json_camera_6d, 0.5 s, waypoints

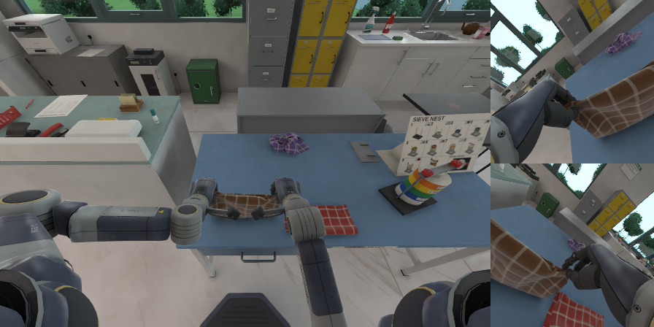R 116 114 632, 0 41 91, -1 -91 41, 0, tips 20 51 120, 32 59 126, 5 55 124, -13 51 122, -28 53 109. L -114 114 631, 0 41 91, 0 91 -41, 0, tips 19 -47 122, 23 -59 127, 5 -50 124, -12 -48 122, -28 -50 110. Base. Head 0 48. Camera 1541, 0 -67 -75
{"right": {"position": [0.116, 0.114, 0.632], "rotation": [-1.000, 0.007, -0.001, -0.007, -0.913, 0.409], "gripper": 0.000, "thumb": [0.020, 0.051, 0.120], "index": [0.032, 0.059, 0.126], "middle": [0.005, 0.055, 0.124], "ring": [-0.013, 0.051, 0.122], "little": [-0.028, 0.053, 0.109]}, "left": {"position": [-0.114, 0.114, 0.631], "rotation": [1.000, 0.002, -0.004, -0.004, 0.913, -0.408], "gripper": 0.000, "thumb": [0.019, -0.047, 0.122], "index": [0.023, -0.059, 0.127], "middle": [0.005, -0.050, 0.124], "ring": [-0.012, -0.048, 0.122], "little": [-0.028, -0.050, 0.110]}, "base": [0.000, 0.000, 0.000], "head": [0.001, 0.839]}

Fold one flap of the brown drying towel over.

{"right": {"position": [0.116, 0.115, 0.631], "rotation": [-1.000, 0.006, -0.001, -0.006, -0.913, 0.408], "gripper": 0.000, "thumb": [0.021, 0.075, 0.105], "index": [0.019, 0.037, 0.116], "middle": [0.005, 0.047, 0.121], "ring": [-0.013, 0.051, 0.122], "little": [-0.028, 0.053, 0.109]}, "left": {"position": [-0.114, 0.115, 0.631], "rotation": [1.000, 0.003, -0.004, -0.004, 0.913, -0.408], "gripper": 0.000, "thumb": [0.020, -0.075, 0.104], "index": [0.020, -0.033, 0.115], "middle": [0.005, -0.044, 0.120], "ring": [-0.012, -0.049, 0.122], "little": [-0.028, -0.050, 0.110]}, "base": [0.000, 0.000, 0.000], "head": [0.001, 0.839]}
